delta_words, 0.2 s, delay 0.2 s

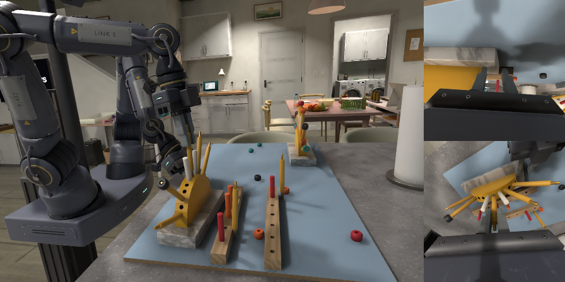R -66 145 591, 16 98 -9, 54 -1 84, 11. L -47 306 703, 64 68 -35, 47 2 88, 30. Base. Camera 361, -2 25 97, 100 7 0

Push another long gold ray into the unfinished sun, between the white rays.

R down 21 tipleft 1 close 11 L left 1 down 14 away 3 tipaway 2 tipleft 1 close 1 B500500500
